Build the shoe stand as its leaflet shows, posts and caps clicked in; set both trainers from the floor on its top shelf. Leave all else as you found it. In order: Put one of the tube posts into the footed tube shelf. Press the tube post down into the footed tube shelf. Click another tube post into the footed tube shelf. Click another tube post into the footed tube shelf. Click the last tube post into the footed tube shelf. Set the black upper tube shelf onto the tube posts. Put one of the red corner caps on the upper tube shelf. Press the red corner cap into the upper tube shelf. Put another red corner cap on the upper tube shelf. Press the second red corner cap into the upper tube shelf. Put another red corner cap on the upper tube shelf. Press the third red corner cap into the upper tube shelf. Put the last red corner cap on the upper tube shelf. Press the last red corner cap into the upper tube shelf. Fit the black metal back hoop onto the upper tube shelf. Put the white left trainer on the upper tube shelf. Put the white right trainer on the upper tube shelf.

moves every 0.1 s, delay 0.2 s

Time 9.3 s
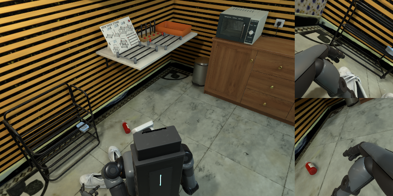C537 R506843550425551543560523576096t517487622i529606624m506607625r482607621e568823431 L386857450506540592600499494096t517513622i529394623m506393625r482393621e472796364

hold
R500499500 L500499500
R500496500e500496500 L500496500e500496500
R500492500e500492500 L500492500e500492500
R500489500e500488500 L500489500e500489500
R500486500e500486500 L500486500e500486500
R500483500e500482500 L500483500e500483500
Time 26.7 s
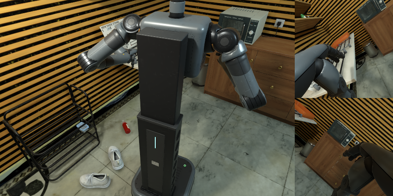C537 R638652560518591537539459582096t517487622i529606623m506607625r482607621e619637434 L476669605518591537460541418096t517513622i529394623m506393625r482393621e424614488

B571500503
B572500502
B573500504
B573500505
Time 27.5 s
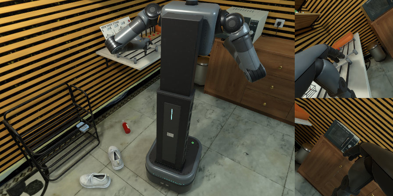C537 R662652620517591537537459583096t517487622i529606623m506607625r482607621e646637494 L500669661517591537462541417096t517513622i529394623m506393625r482393621e450614543

B570500502
B569500504
B568500504
B565500504
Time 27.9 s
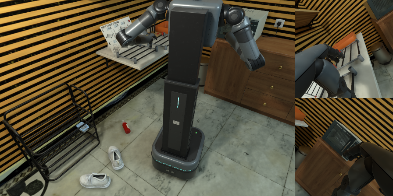C537 R674652651516591537536459584096t517487622i529606623m506607625r482607621e660637524 L511669689516591537464541416096t517513622i529394623m506393625r482393621e463614571

B562500504
B559501505
B556501504
B553500502
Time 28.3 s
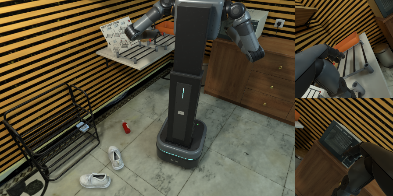C537 R684652679516591537535459584096t517487622i529606623m506607625r482607621e671637552 L521670715516591537465540416096t517513622i529394623m506393625r482393621e474614596

B549500500
B545500502
B541500503
B537500502
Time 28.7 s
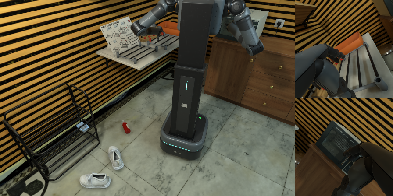C537 R692652702516591538535459585096t517487622i529606623m506607625r482607621e681637575 L528670737515591537465541415096t517513622i529394623m506393625r482393621e483614617

B532500502
B527500502
B522500502
B517500501
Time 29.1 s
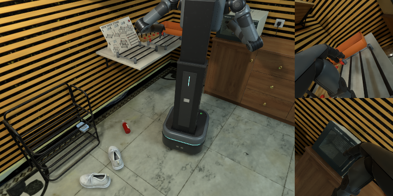C537 R698652718515591538534459585096t517487622i529606623m506607625r482607621e687637591 L534670752515591538466540415096t517513622i529394623m506393625r482393621e489614632

B512500501
B507500500
B502500501
B500500504
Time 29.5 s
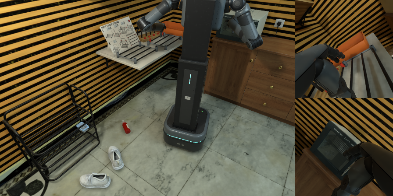C537 R701652726515591538534459585096t517487622i529606623m506607625r482607621e690637598 L536670759515591538466540415096t517513622i529394623m506393625r482393621e492614639

B500500510
B501500518
B501500526
R499501502 B502500533
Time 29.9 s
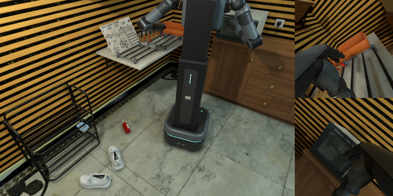C537 R699652727515591538533459585096t517487622i529606623m506607625r482607621e691637600 L534669758515591538467541415096t517513622i529394623m506393625r482393621e492614638

L499500500 B502500538
L499500499 B502500543
B502500549
B502500555
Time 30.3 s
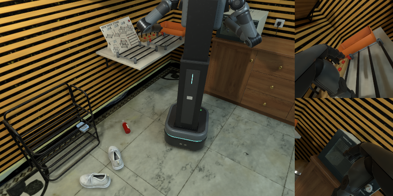C537 R690652738511591539524459588096t517487622i529606623m506607625r482607621e693637610 L523669753511591539476541412096t517513622i529394623m506393625r482393621e492614629

B502500560
L499500500 B503500564
R499499500 B503500568
B503500572
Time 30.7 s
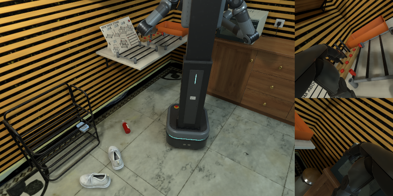C537 R671652752504591541510459591096t517487622i529606623m506607625r482607621e695637627 L503669739504591540490541409096t517513622i529394623m506393625r482393621e494614612

B503500576
R500500500 B503500579
B503501581
L500500499 B504501583
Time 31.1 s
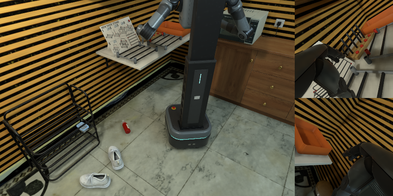C537 R642652766496591541490459591096t517487622i529606623m506607625r482607621e693637649 L482669718496591540510541409096t517513622i529394623m506393625r482393621e500613591

B504501584
B504501584
B503501584
B503501583
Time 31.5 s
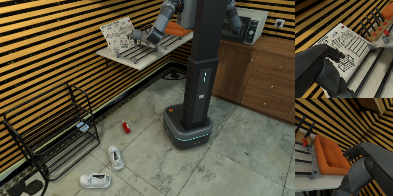C537 R607652775486591538468459585096t517487622i529606623m506607625r482607621e685637674 L463670687486591538532541415096t517513622i529394623m506393625r482393621e512613570

B503501582
B504501581
B504501579
B503501576
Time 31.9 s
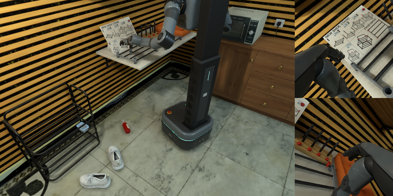C537 R570652774477591533447459574096t517487622i529606623m506607625r482607621e671637696 L453669653477591533553541426096t517513622i529394623m506393625r482393621e530613552

B502501571
B502501568
B503501564
L500500501 B503501560
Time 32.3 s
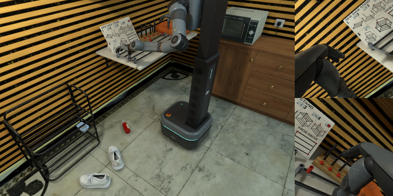C537 R537652765470591527431459560096t517487622i529606623m506607625r482607621e653637713 L451670621470591527569541440096t517513622i529394623m506393625r482393621e550613540

B502501554
B501501548
B501501543
R502499500 L501499500 B501501538
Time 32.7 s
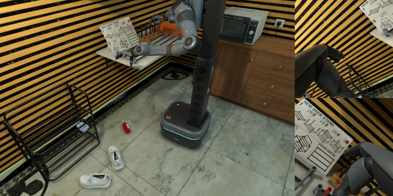C537 R512652753465591521421459546096t517487622i529606623m506607625r482607621e637637723 L455670595465591521579541454096t517513622i529394623m506393625r482393621e567614534

B501501532
L499500501 B501501524
B501501517
R501500501 L500500501 B500501511
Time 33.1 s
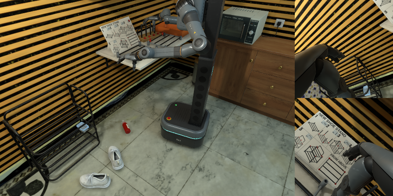C537 R499652742463591517416459537096t517487622i529606623m506607625r482607621e626637728 L461669579463591517584541463096t517513622i529394623m506393625r482393621e579614531

R501500501
hold
hold
hold
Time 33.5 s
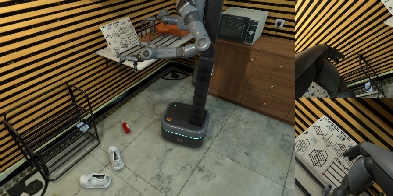C537 R495652739462591515415459533096t517487622i529606623m506607625r482607621e622637729 L462670575462591515585541467096t517513622i529394623m506393625r482393621e582614531

R497498513500503501500t500502501i500498501m500498500r500498500 B500500500
R495495527501505502500t500507502i499493501m500492500r501492500
R493493537501507502500t500511501i499489501m500488500r501488500
R491492544501509502500t500511501i499488500m500488500r501489500
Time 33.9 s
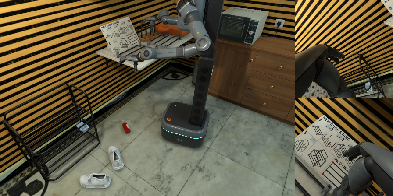C537 R495652741462591516416459535096t517488622i529606624m506607625r482606621e622637729 L462669574462591515585541467096t517513622i529394623m506393625r482393621e582614531

R490494547500510501500t500512500i499489500m500488500r501488500
R489496547499510499500t500511500i499488500m500488500r501488500
R489499547497509496500t500512500i499488500m500488500r501488500e476493520
R489501548494509493500t500512500i499488500m500488500r501488500e472489523
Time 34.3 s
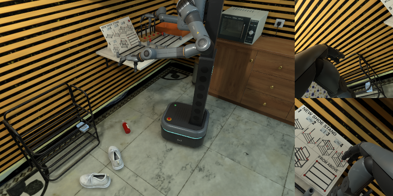C537 R491649760462590521422457545074t517501624i528591625m506592625r483592621e616637732 L463669575462591515585541467096t517513622i529394623m506393625r482393621e582614531

R489503548493510491500t500510500i500495500m500495500r500495500e468487522
R488504548492510491500t500503500i500495500m500495500r500495500
R488505547492509491500t500502500m500497500r500497500
R488505547492509490500t500502500m500498500
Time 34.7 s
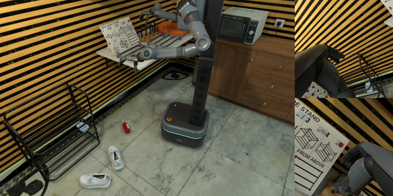C537 R486649781474595519426468559047t517515624i526578625m506579625r485578621e603633741 L463669575462591515585541467096t517513622i529394623m506393625r482393621e582614531

R489506546493509490500t501518497i499490498m500495499
R490508542494508492500t500502500i500498500m500499500
R494516527496505495500i500502500
R497521511499502498500
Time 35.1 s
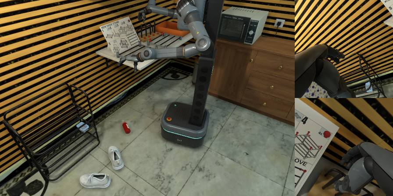C537 R481651802490599509432487572037t517520623i526573624m506575624r485576621e586625748 L462669574462591515585541467096t517513622i529394623m506393625r482393621e582614531

R500515502500501499500
hold
hold
hold
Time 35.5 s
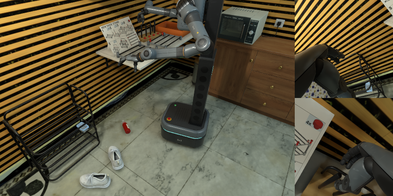C537 R480658810496600505435494576039t517519624i526575624m506575625r485575621e579623749 L462670575462591515585541467096t517513622i529394623m506393625r482393621e582614531

R500511501
R501522502501500501500
R501525501
R500521500
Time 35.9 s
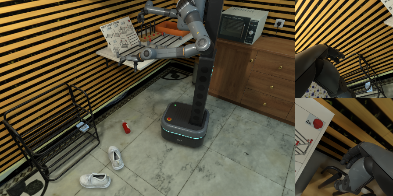C537 R480660810496600505435493576040t517519624i526575624m506575625r485575621e579623748 L462669574462591515585541467096t517513622i529394623m506393625r482393621e582614531

R500513500
hold
hold
hold
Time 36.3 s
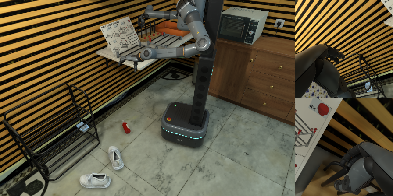C537 R480669810495600506435492576040t517519624i526575624m506575625r485575621e579625746 L462669575462591515585541466096t517513622i529394623m506393625r482393621e582614531

Rt500515500i499488501m500486500
Rt500520500i499489501
Ri499488501m500487500
Ri499491499
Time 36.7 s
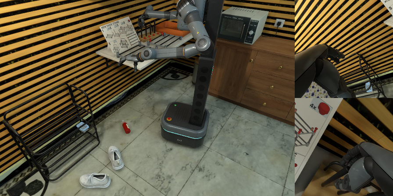C537 R480669810495600506435492576027t517525624i526570625m506568625r485575621e579625746 L462669575462591515585541466096t517513622i529394623m506393625r482393621e582614531

Rt500504499m500496499
Rt500506498i499494498m500494498
Rt500509497i499492498m500492498
Rt500512495i499490497m500491497
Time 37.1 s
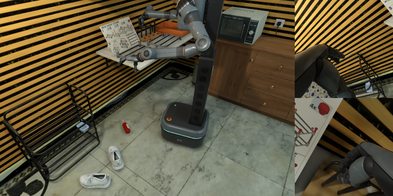C537 R480669810495600506435492576009t517535624i525561625m506561625r485575621e579625746 L462669574462591515585541466096t517513622i529394623m506393625r482393621e582614531

Rt501516494i499489497m500491497
Rt502520492i499489496m500492495
Rt503524491
hold
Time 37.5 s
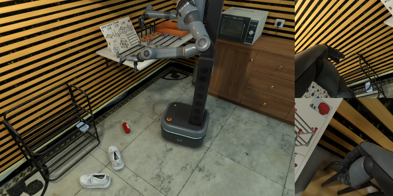C537 R480669810495600506435492576007t516535624i524558625m506559625r485575621e579625746 L462669575462591515585541466096t517513622i529394623m506393625r482393621e582614531

R500497500
R500486500t501503500i500500499m500499500
R500474500t502504500m500497500
R500467500t503506500i500499499m500496500
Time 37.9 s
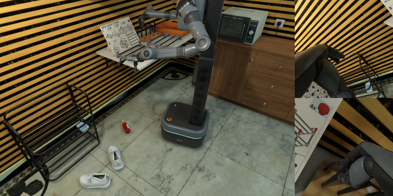C537 R480668810495600506435492576006t516537623i524558625m506560625r485575621e579625746 L462669575462591515585541466096t517513622i529394623m506393625r482393621e582614531

R501464499t503509499i500496499m500494499
R504465491500498500500t502511497i499494499m500492497
R509470482500496500500t501513496i499492499m500492496e515497507
R515482469500494499500
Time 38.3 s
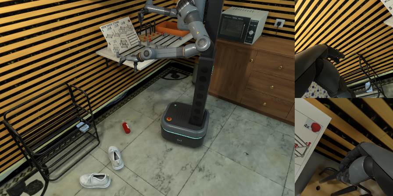C537 R480653809495600506435492576007t518536625i525560625m506560626r485575621e579623749 L462669575462591515585541466096t517513622i529394623m506393625r482393621e582614531

R518493456499493499500
R512499450499492500500t498503498i500498498m500500499
R503500449500490500500t497505497
R490501450500490500500t496508495i500499498m500499498
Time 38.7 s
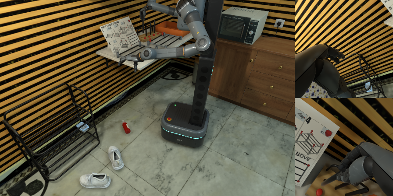C537 R487647794495600505428492569006t518536625i525559626m506559625r485575621e589624750 L463669575462591515585541466096t517513622i529394623m506393625r482393621e582614531

R478501452499491500500t497510494i500497497m500497497
R471500454499491499500t500512495i500495498m500494497
R469501456500491499500t503513496i499493499m500490497
R469500457500491500500
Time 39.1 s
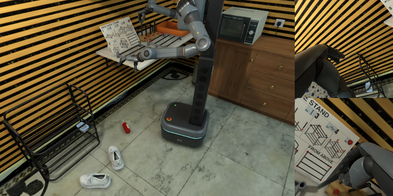C537 R481647772494600505419492558007t513537622i525559623m506563624r485575621e591629746 L463669575462591515585541466096t517513622i529394623m506393625r482393621e582614531

R469500457499491500500e475499494
R469500457499491500500
R470500457500491501500
R470500457500490501500t506513496i500499500m500496499
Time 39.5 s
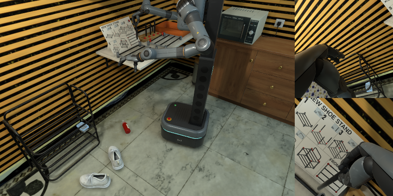C537 R467647753494600504412493547007t514536623i524558625m506561625r485575621e579629743 L462669574462591515585541467096t517513622i529394623m506393625r482393621e582614531

R469499457500490500500t508513496m500494498
R469499457500491500500t508512496m500492497
R469500457499492501500i500494498m500490496
R470500457499491501500t501511496i499491497m500490496
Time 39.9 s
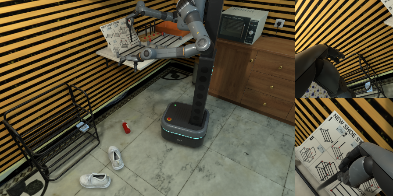C537 R454647734494600503406493533007t520538623i525561626m506561625r485575621e567628738 L462669575462591515585541466096t517513622i529394623m506393625r482393621e582614531

R470499457500491500500t495511496i499490497m500491496
R470499457500491500500
R470500457500491501500
R471504459500492501500t498514495m500502500
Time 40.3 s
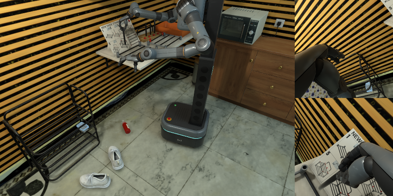C537 R440647715494600502402493521005t521537623i525560625m506558624r485575621e554625730 L462669575462591515585541466096t517513622i529394623m506393625r482393621e582614531

R475508464500494500500t497515495i499494498m500502500
R482514474500496500500e485492485
R489517484t500513495m500496498e492495493
R495512494t505511496m500491497e497497498
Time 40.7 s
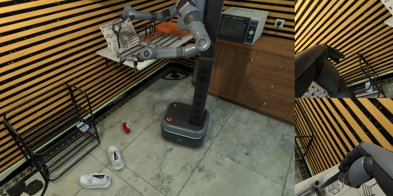C537 R428650698494600502401494510006t515538623i525559625m506563626r485575621e542620720 L462670574462591515585541467096t517513622i529394623m506393625r482393621e583614531

R499504499t509511496
hold
hold
R501500502500500504500
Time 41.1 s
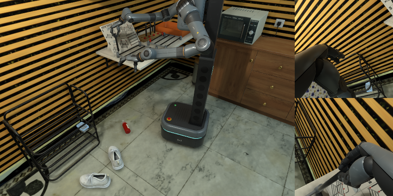C537 R426654695493600501401493509006t518538623i525559625m506561625r485575621e540619718 L462669575462591515585541466096t517513622i529394623m506393625r482393621e582614531

R502501503500501507500
R503501504500501507500
R503501504501500506500
hold
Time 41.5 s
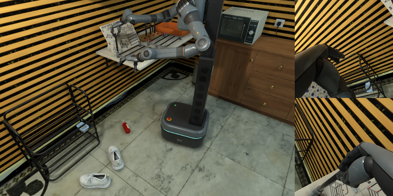C537 R426654696487599502401487510005t521538623i525560625m506560625r485575621e542621719 L462670574462591515585541467096t517513622i529394623m506393625r482393621e582614531

R500500500500500501500
hold
hold
R500505500500500499500
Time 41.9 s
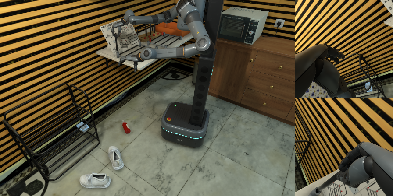C537 R427654697482598502402482510005t521538623i525560625m506560625r485575621e545623720 L462669575462591515585541466096t517513622i529394623m506393625r482393621e582614531

R499510500499500497500
R499510500
R499509500
R500512500
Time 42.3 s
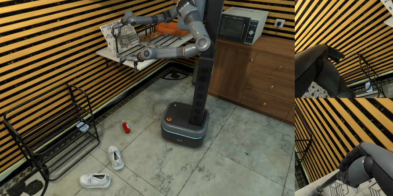C537 R426657697485599501402485510005t521538623i525560625m506560625r485575621e544623719 L463669575462591515585541466096t517513622i529394623m506393625r482393621e582614531

R501516501
R501516501
R500511501t495511496
Rt490509497i500499500
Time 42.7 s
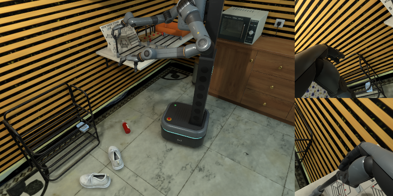C537 R426660696484599501402484510002t523541622i524558625m506561625r485575621e544623718 L463669574462591515585541467096t517513622i529394623m506393625r482393621e582614531

Rt495507497i500496499
Rt501505498
hold
R501499500t503503498
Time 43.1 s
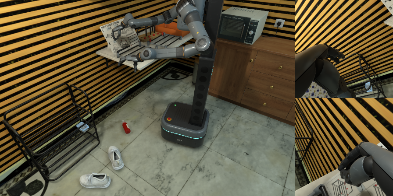C537 R426663697485599501402485510000t516547620i524556625m506556623r485575621e544624718 L462670575462591515585541467096t517513622i529394623m506393625r482393621e582614531

hold
hold
hold
R501499500t502504499
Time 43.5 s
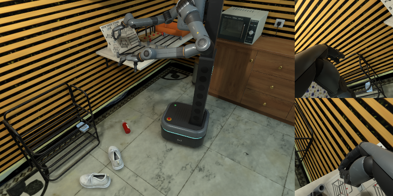C537 R426662697485599501402485510000t517546619i524556625m506556623r485575621e545624718 L462670574462591515585541466096t517513622i529394623m506393625r482393621e582614531

hold
R501493501t499483504i501508500m500508501r501489500 L499498507500501500500t500495501i499505501m500506500r501506500
R501481502t499477504i501514500m500514501r500495500 L497495519500502501500t500489502i499511501m500511500r501511500
R506477512501502502500t499474503i502518500m500518501r500502500 L495492531501504501500i499511501m500512500r501512500
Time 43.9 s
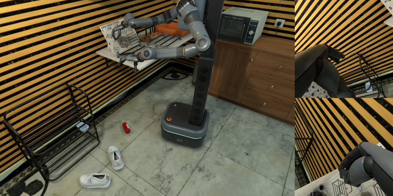C537 R427662697485599501402485510000t517546620i524556625m506556623r485575621e545624718 L462669575462591515585541466096t517513622i529394624m506393625r482393621e582614531

R516483530502506503500t500484501 L494489540501505502500t500488500i499512500m500512500r501512500
R523491542502508504500e527510525 L493487545501506502500t500489500i499512500m500512500r501512500
R525495547501509505500e531510525 L493487547501506502500t500490500i499511500m500512500r501512500
R526496548502510505500e532510522 L493488547500506502500t500488500i499511500m500512500r501512500
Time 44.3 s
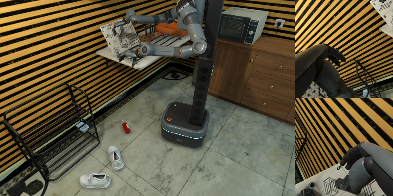C537 R431654705482598504403481515037t517520623i526574624m506574624r485574621e548625723 L460666589461590518582543462073t517499624i528409625m506408625r483408621e579619533

R526496546502510505500 L492491547500506501500t500489500i499511500m500512500r501512500
R525496546502509505500 L492494547499506500500t500490500i499512500m500512500r501512500
R525496546503509505500 L492497547498506499500t500491500i499507500m500510500r501507500
R525496546503509505500 L492500548497506499500t500491500i499506500m500505500r500505500
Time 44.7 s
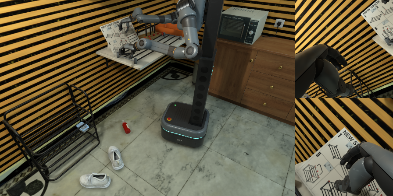C537 R442652726475596510408473528040t517519623i526575624m506575624r485575621e562629733 L456661610462590522577544454045t517485624i526424625m506423625r485424621e569628538

R525496547502510505500 L492502549496506499500t500497499i500504499r500503500
R526496547502510505500e529500512 L492505548494506498500t502479494i499515496m500507497
R526497546502509505500 L492509548494506497500t500498500i500501500m500502500
R525497546502509504500 L492511547493505496500t501487497i500506499m500504499r500501500
